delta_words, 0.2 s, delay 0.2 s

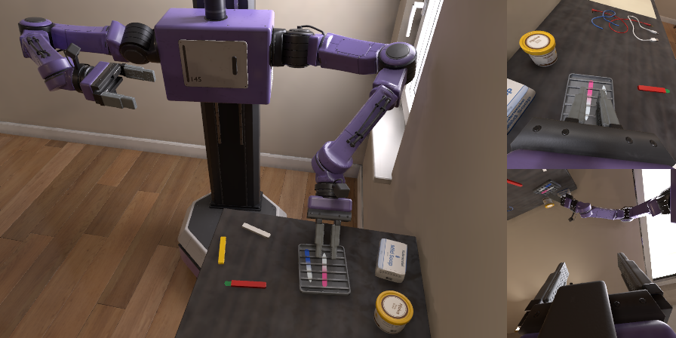R -268 413 781, 97 7 -24, 24 -15 96, 94. L 153 681 515, -10 64 -76, -99 0 14, 22. Camera 735, -1 65 76, 100 1 0

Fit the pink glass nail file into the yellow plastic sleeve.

R right 0 L down 28 near 6
